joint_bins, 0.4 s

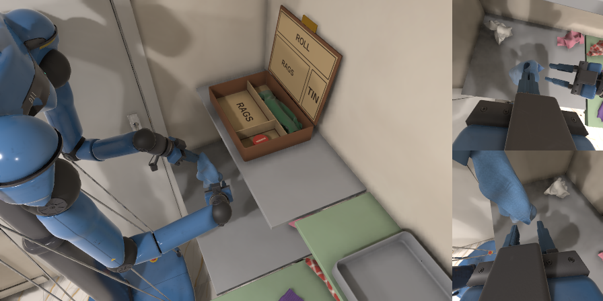R joints -7 -2 92 54 -72 -86, 469 3 190, 21 80 -56, 98 -18 12, 39. L joints -33 -19 134 -22 -78 31, 414 94 292, 67 0 -74, 0 -100 0, 2. Torso joints 811. Base. Camera 303 -669 1196, 20 63 -75, 93 -36 -5

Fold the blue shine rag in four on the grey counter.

119 132 125 126 135 135 66 128 128 128 128 128 128 1 128 128 128 128
